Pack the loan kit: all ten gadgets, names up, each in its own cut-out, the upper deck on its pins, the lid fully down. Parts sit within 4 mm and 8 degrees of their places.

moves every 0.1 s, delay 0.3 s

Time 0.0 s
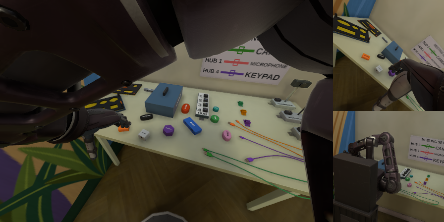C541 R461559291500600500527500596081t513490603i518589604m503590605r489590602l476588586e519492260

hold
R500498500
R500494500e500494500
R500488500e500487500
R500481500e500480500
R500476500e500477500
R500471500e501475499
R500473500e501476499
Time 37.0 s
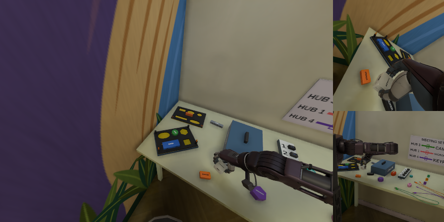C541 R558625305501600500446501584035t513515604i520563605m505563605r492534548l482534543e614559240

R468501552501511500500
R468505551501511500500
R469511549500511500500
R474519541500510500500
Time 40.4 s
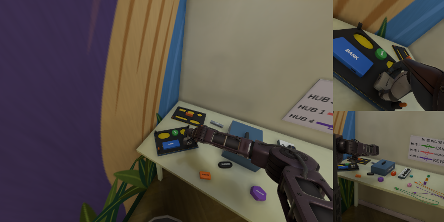C541 R531644348501600500478500598035t513515604i520563605m505563605r492535547l482535542e582578281

Rt500507499i499496499m500496499
Rt500501500i500500501m500499500
Rt500498500i500502500m500502500
Rt500496500i500504500m500504500
Rt500495500i500506499m500506500r500500501l500500501
Ri500504500l501498504
Rt500499500i500502500m500502500r500499505l500499503
Rr500499504l500498505
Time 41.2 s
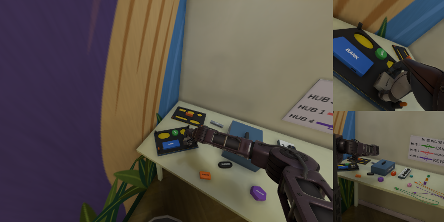C541 R531645348500600501478500598040t513513604i520565606m505565606r492535547l482535542e582578281

R498494500
R498484500r500500502l501499503
R504473495500497500500t500490500i500510500m500510500
R514468485500494500500r500500502l501500501e524475489
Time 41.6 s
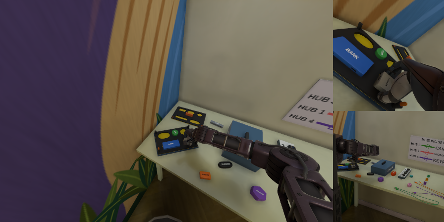C541 R531645348501600501478500598047t512510604i520569606m505569606r492534551l482534546e582578281

R525470475500490500500l500500501
R534478466499489500500r500500502
R539486462499488500500
R540493460499488500500
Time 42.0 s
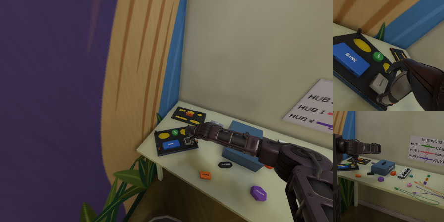C541 R533636346501600501475499597061t512503605i520577606m506577606r492534553l482532549e587572279

R541497459500487500500
R541498459500487500500
R541499459499488500500e524485454
R541500459499488500500e520485454
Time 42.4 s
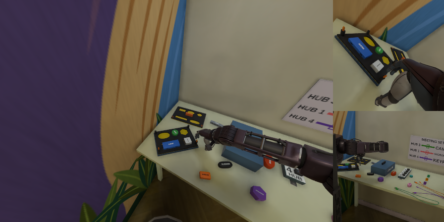C541 R548630332500600500460500592066t512500604i520579606m506579606r492534555l482532550e601565265

R541500459499488500500
R541500460500488500500
R541500460499487500500
R541501460499487500500
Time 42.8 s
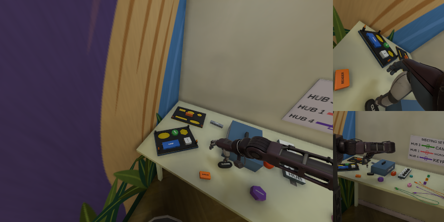C541 R564629317500600500445500583066t512500604i520579606m506579606r492534555l482532550e612559247

R541502460500487500500
R540505460500488500500
R537510464500489500500
R533516468499490499500
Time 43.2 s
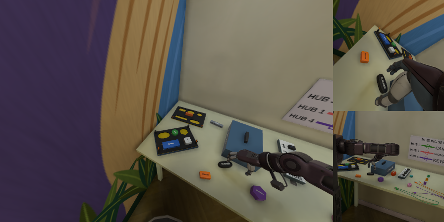C541 R581629301500600500432500573066t512500604i520579606m506579606r492534555l482532550e616558228

R525519477500493499500
R514518487500496499500
R505514494
R500508498
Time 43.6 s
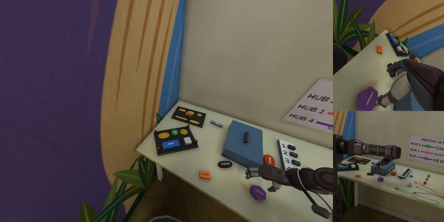C541 R597633287500600500422500562066t512500604i520579606m506579606r492534555l482532550e616559215

R500504500
hold
R499500500
hold
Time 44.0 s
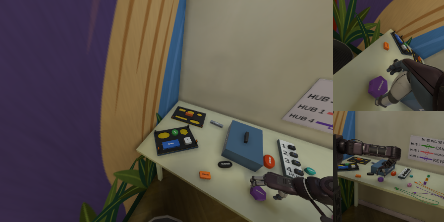C541 R601638283500600500419500559066t512500604i520579606m506579606r492534555l482532550e616560215

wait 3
R498505501
R498511502
R498516502
R499517501t500507500i500495500m500494500
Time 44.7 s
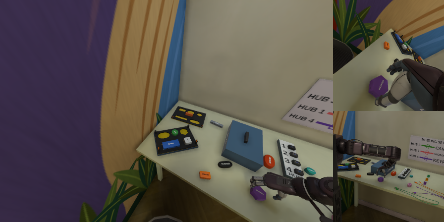C541 R601639283500600500420500559066t512500604i520579606m506579606r492534555l482532550e616561215

R499515500t500513500i500489500m500488500
R499511500t500512500i500489500m500488500
R499505500500500500500t500509500i500489500e500501505
Rt500504500i499500500m500499499e500499503
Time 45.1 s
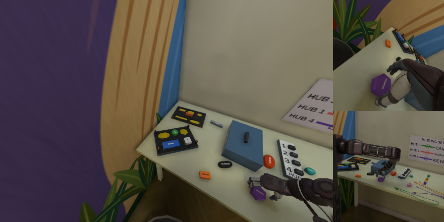C541 R600644283500600500419500559064t512501604i520578606m506578606r492534555l482532550e616562218

R499500500t501509499i499499500m500497499r500500498l500501498
Rt501514498i499497499m500495498l501500498
Rr500500497l501500498
Rt501513498i500493499m500491498l501500498
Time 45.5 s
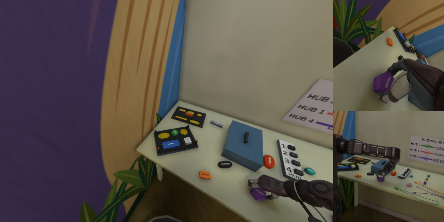C541 R600648283500600500419500559046t512510605i520568606m506568606r492534555l482532550e616564220

Ri500492500m499491499r500500498
Rr500500498l500500498
R499498500r500500498l500500498
R499490500
R497480501500501500500t500514498i500494499m500493499r500500498l500500498
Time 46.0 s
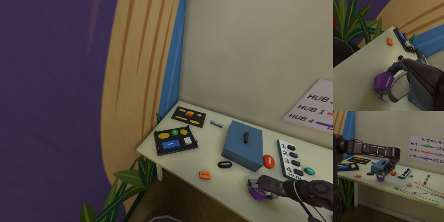C541 R600648283500600500419500559044t513512604i520569605m505568605r492534552l483533547e616564220

R490469506500502500500
R482464511500503500500
R470466519500503500500r499501499l500501499
R461474524500503500500
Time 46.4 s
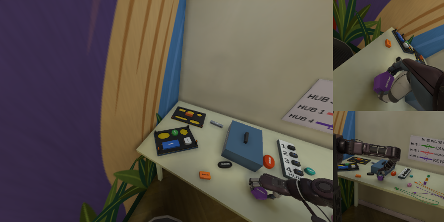C541 R600643284500600500420500560044t513511604i520568605m505568605r492534549l482533544e616562218

R454483529500503500500e501497526
R451489530500504501500e500495534
R451494530500504501500r500501499l500501500e498496538
R451497530500504500500
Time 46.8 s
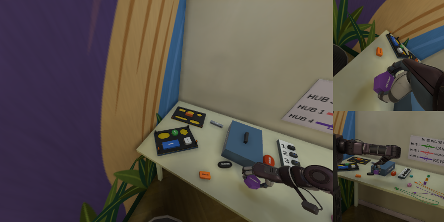C541 R588631291500600500422500563044t512511604i520568605m505568605r491535548l482534543e616560218

R452499530500504500500
R451499530500504500500
R451500530500504501500
R450500530500504501500
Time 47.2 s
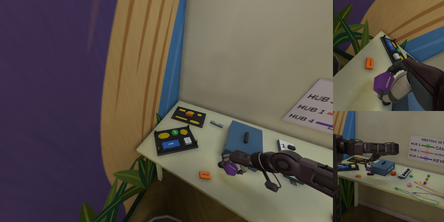C541 R569629303501600500426500567044t512511604i520568605m505568605r491535547l482535543e615558233

R451500530500504500500e478505547
R452499529500504500500e475505545
R454499529501503500500e473505542
R457499526501503500500
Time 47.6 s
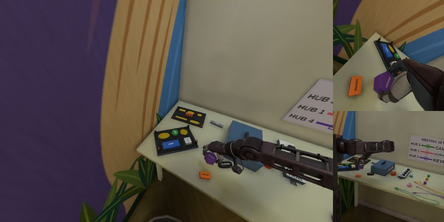C541 R550629315500600499429500571044t512511604i520568605m505568605r491536547l482535543e609559252

R464499521
R472499516
R484499509
hold
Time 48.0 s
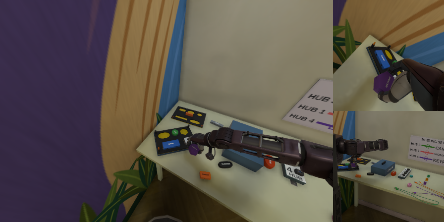C541 R532629326500600500432500573044t512511604i520568605m505568605r491536547l482535543e599561269

hold
hold
hold
B501500500
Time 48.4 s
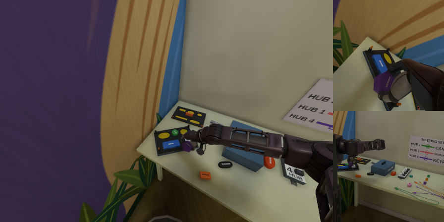C541 R527628329500600500432500574044t512511604i520568605m505568605r491536547l482535543e593562275

B508502500
B521504500
B536508501
B547510501
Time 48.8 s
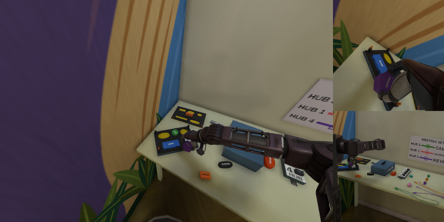C541 R527628329500600500432500574044t512511604i520568605m505568605r491536547l482535543e593562275

B553512501
B554511501
B550511502
B541509501
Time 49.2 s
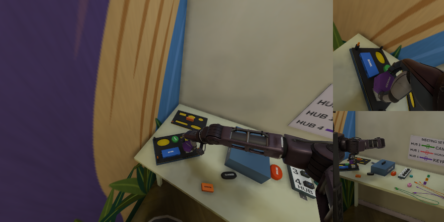C541 R527629330500600500432500574044t512511604i520568605m505568605r491536547l482535543e593562272

B529506501
B514503500
hold
hold
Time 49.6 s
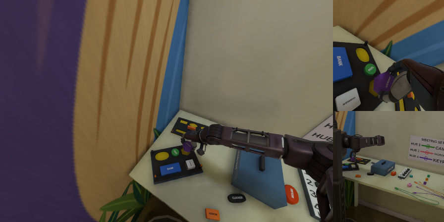C541 R527629329500600500432500574044t512511604i520568605m505568605r491536547l482535543e593562272

hold
hold
hold
hold
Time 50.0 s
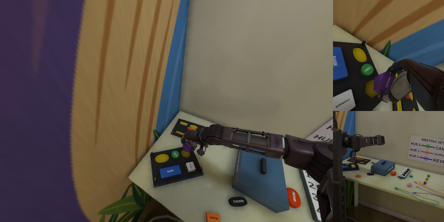C541 R527628329500600500432500574044t512511604i520568605m505568605r491536547l482535543e594562275

hold
R498506499
R497514500500499500500
R497522500
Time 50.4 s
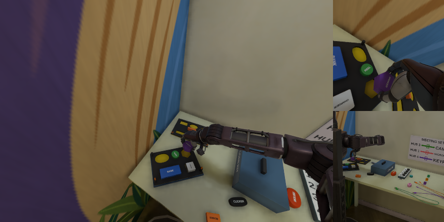C541 R527628329500600500432500574044t512511604i520568605m505568605r491536547l482535543e593562275

R499523500500499500500
R499519499500499500500
R499513499
R499507499
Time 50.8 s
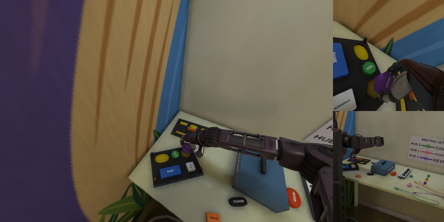C541 R526635329500600500432500573044t512511604i520568605m505568605r491536547l482535543e592565275

R499503500
hold
hold
hold
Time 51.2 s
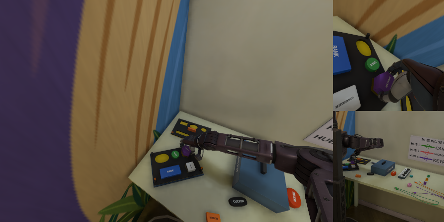C541 R526640329500600500431500572044t512511604i520568605m505568605r491536547l482535543e591569276

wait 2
R499501499
R498503500500501500500
R498504500
R498504500
R499504499
R499504499
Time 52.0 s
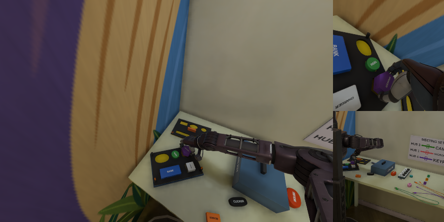C541 R526640329500600500431500573044t512511604i520568605m505568605r491536547l482535543e591570276

R499504499
R499504500
R499504500
R499504499
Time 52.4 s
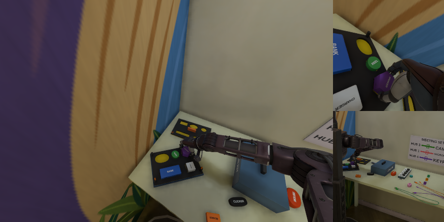C541 R526642329500600500432500573044t512511604i520568605m505568605r491536547l482535543e591571276

R499503499
hold
R499500500
hold
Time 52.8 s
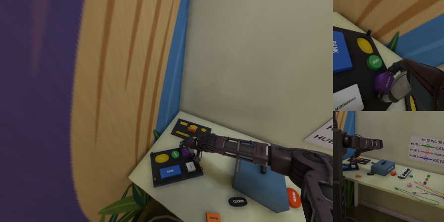C541 R526644329500600500432500573044t512511604i520568605m505568605r491536547l482535543e590573276

hold
Rt500507499i499497500m500496499
Rt501500500i500499500m500499500
Rt500498500i500502500m500502500
Rt500496500i500504500m500504500
Rt500496500i500505500m500505500
Ri500503500r500500501l500500501
Rt500498500
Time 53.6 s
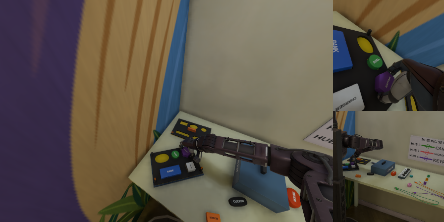C541 R526644330500600500432500573048t512509604i520570605m505570605r491536547l482535543e590573276

Rr500499505l500498504
R499494499r500499504l500499503
R499484499l501498503
R501470499t500489500i500511500m500510500r500500502l501499502
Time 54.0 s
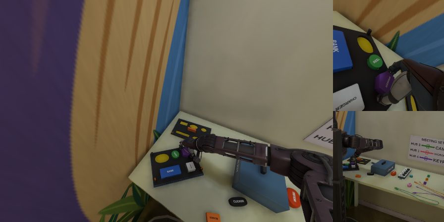C541 R526645330500600500432500573055t512506604i520573605m505574605r492535548l482535544e590573276

R503457498500499500500l501499502e509470498
R510450495500498499500r500500502e515462492
R519451490500497499500r500500502l500500501e519464484
R530459484500497500500e526470473
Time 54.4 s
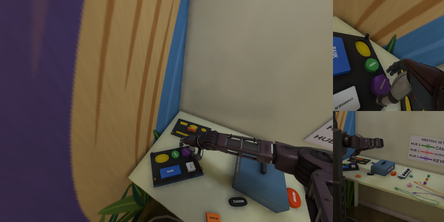C541 R527637329500600500432500573068t512499605i520580606m505579606r492534553l482532548e592570275

R541471479500497500500l500500501
R547485476
R550493475499498500500
R552499475499497500500
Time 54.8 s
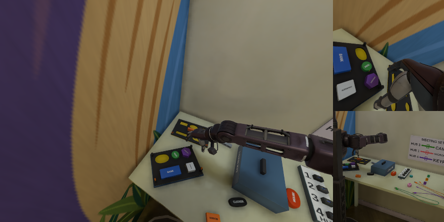C541 R536619325500600501429500570077t512494604i520584605m505584605r492534555l482532549e599556269

R552500475500497500500
R552500475500497500500
R552500475500497500500
R552500475
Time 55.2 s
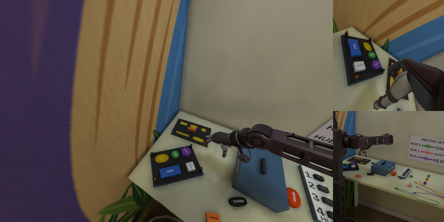C541 R556616316500600500427500568077t512494604i520584605m505584605r492534555l482532550e610554252

R552500475499497499500
R552499475500497499500
R552500475500497499500
R552500475500497499500
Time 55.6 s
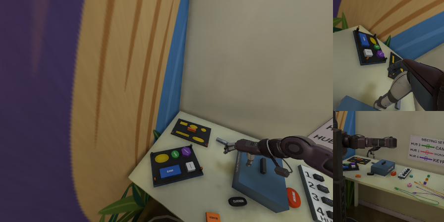C541 R577616306499600500425499566077t512494604i520584605m505584605r492534555l482532550e615556233

R552500475
R552500475499497500500
R552500475
R552500475500497499500
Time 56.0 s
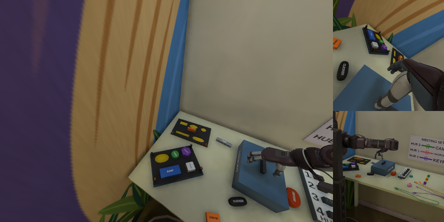C541 R598616296500600501422500562077t512494604i520584605m505584605r492534555l482532550e616557221

R552501475500497499500e501498499
R549508476500497499500e501499506
R545519479500498499500
R535532484499498499500
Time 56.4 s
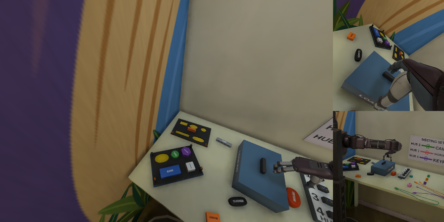C541 R620616286500600500420499560077t512494604i520584605m505584605r492534555l482532550e616557216

R524541489499498499500
R512538495
R505529498500499499500
R500517499
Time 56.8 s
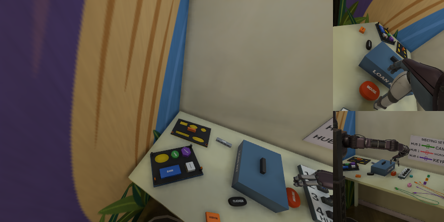C541 R636626279499600500418499557077t512494604i520584605m505584605r492534555l482532550e616559220

R499509499
R499504500
R499501500
hold
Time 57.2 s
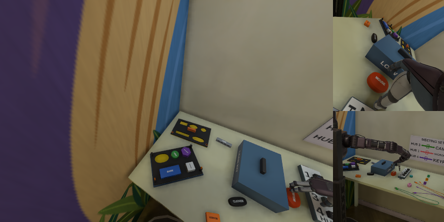C541 R639636277500600500417500556077t512494604i520584605m505584605r492534555l482532550e615565227

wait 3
R498500500
R497502501
R496504501
R495505501
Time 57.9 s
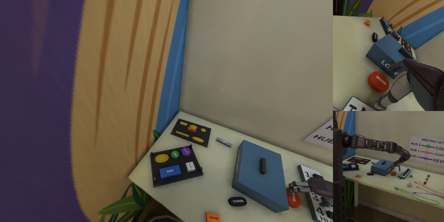C541 R639637278500600500417500556077t512494604i520584605m505584605r492534555l482532550e615565227

R496505501
R496505501
R497505501500501500500
R497505500
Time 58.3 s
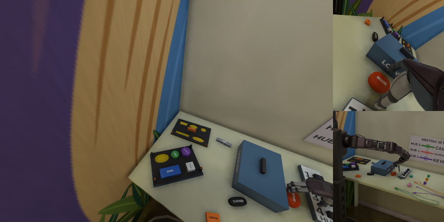C541 R638639278500600500417500556077t512494604i520584605m505584605r492534555l482532550e615566227

R498505500
R498506500
R498506500
R498506500
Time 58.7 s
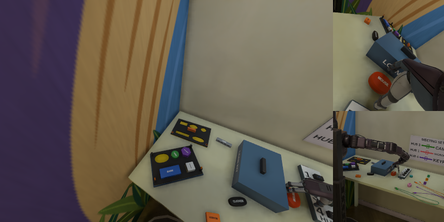C541 R637641278500600500418500557077t512494604i520584605m505584605r492534555l482532550e615567228

R498505500
R499505500
R499505500
R499506500
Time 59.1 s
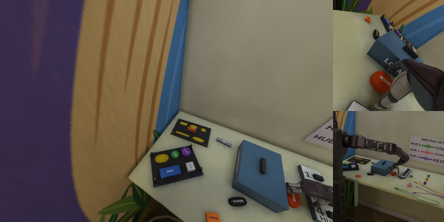C541 R637644278500600500418500557077t512494604i520584605m505584605r492534555l482532550e615568229

R498506500
R498504500
hold
hold
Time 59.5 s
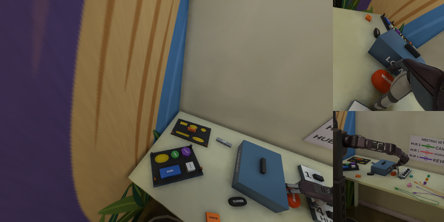C541 R637646278500600500418500557077t512494604i520584605m505584605r492534555l482532550e614570230

hold
Rt500512500i500489500m500490500
Rt500513500i500488500m500488500
Rt500512500i500489500m500488500
Rt500512500i500489500m500488500
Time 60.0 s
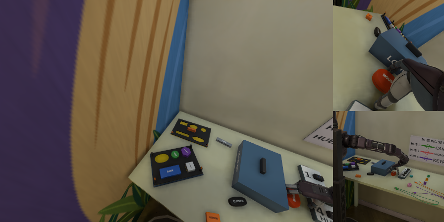C541 R637647278500600500418500557077t512494604i520584605m505584605r492534555l482532550e614571231

Rt500504500i500498500m500498500l500501500
Rt501508499i500497499m500497499r500500499l500501499
Rt501513499i500496500m500496499r500500498l501500498
Rt501513499i499494500m500494499l501500498
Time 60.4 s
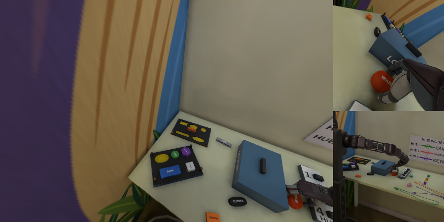C541 R637647278500600500418500557047t512509605i520569606m505569606r492534555l482532550e614571231

Rt500513498i499492499m500492498r500500498l501500498
Rt500513498i499491499m500491498r500500498l501500498
Rr500500498l500500498
Rt501514498m500493499r500500498l500500498
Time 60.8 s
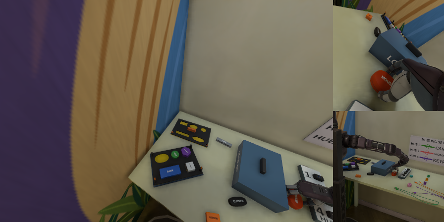C541 R637647278500600500418500557044t513512605i520569606m505569605r492534553l482533548e614571231

hold
Ri500493500r500500498l500500498
R499491500
R499480500500501500500
R497466500500503500500i499493499r500501498l500501499
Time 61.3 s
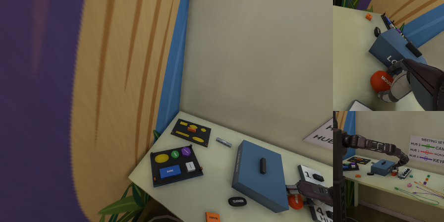C541 R637647278500600500418500557044t512512604i520568605m505568605r492534550l482533545e614571231

R494456501500505500500
R487449503500506500500
R479448506500506500500
R467457510500506500500
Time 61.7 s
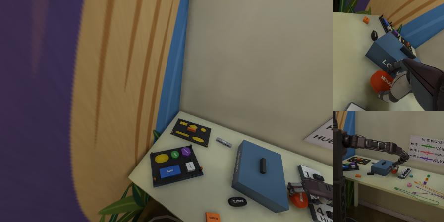C541 R636638278500600500419500559044t512512604i520568606m506568605r492535548l482533543e615567227

R456468513500507500500r499501499l500501500
R448481516500507501500
R444491517500507501500
R443498517500507501500
